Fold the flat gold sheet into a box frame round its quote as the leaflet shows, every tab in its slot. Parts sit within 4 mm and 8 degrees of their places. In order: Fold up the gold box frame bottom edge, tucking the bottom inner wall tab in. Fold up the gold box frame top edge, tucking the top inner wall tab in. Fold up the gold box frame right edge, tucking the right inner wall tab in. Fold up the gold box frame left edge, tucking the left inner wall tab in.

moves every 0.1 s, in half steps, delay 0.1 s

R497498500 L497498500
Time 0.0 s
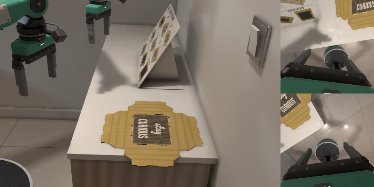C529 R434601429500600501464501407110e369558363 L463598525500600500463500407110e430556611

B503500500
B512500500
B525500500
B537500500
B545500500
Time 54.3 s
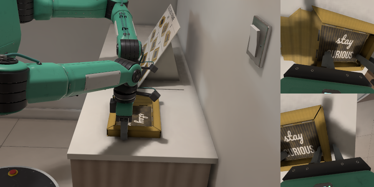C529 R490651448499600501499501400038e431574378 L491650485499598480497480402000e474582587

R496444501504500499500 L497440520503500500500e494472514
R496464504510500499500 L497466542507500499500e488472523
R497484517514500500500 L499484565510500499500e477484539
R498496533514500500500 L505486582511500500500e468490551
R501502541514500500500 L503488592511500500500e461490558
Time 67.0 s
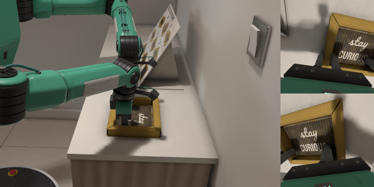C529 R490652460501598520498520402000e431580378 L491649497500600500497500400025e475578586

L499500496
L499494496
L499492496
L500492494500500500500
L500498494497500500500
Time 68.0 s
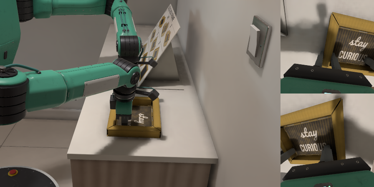C529 R490652460501598520498520402000e431581378 L491650497500600498497498400026e474579588

L500510503
hold
L499506501500500500500
hold
L499506501501500501513
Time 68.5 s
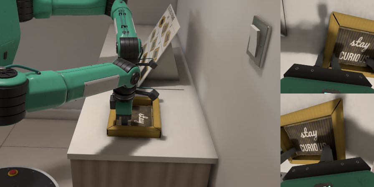C529 R490652460501598521498521402000e431581378 L491651497500600499497499400028e474579587

R494522500 L499504501
R494516500 L500500500
R493488499 L500478500
R493452499 L500450500
R496442499 L497448500
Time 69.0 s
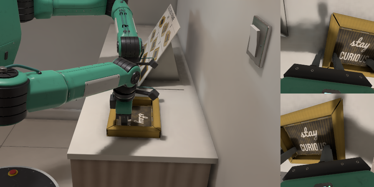C529 R489649460500598521498521402000e431579377 L492647497499600499497499400037e474578588

R494462500 L494472500
hold
R500500500
L499500499
hold
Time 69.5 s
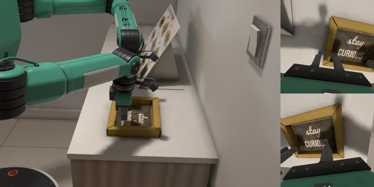C529 R489645460500598521498521402000e430576377 L491644497499600499497499400037e474576588

hold
L494498497
hold
hold
hold
R497476500500500500540 L497476500500500500532
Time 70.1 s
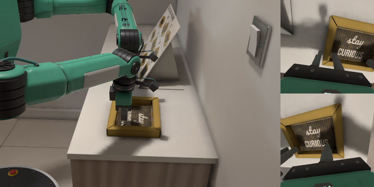C529 R489645460500598521498521402000e430576377 L491644497499600499497499400037e474576588

R496448501500500500540 L497450500
R490420501500500500540 L493422501e500464506
R482406504500500500536 L484408504
R473398510 L474400508
R469402511e494444497 L467406510
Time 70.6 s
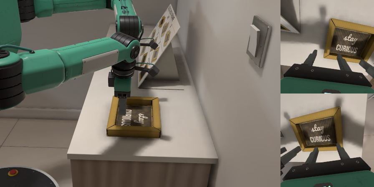C529 R487628460500598521498521402070e430566375 L489627498500600499497499400069e473568590

R472424511 L472426508
R479446507 L479448507500500500500
R489474503 L489472503
R494490500
hold
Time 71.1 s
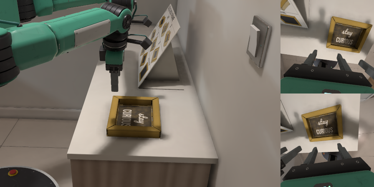C529 R482613462500598521498521402070e428559375 L484613500500600499497499400069e471564592

hold
hold
hold
hold
hold
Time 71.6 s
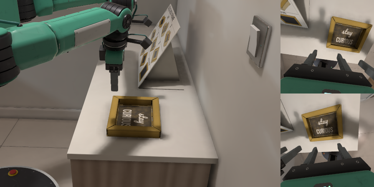C529 R482613462500598521498521402070e429559375 L484613500500600499497499400069e471564592

hold
hold
hold
hold
hold
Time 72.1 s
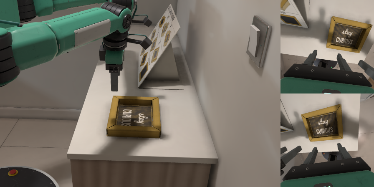C529 R482613462500598521498521402070e429559375 L484613500500600499497499400069e471564592

done
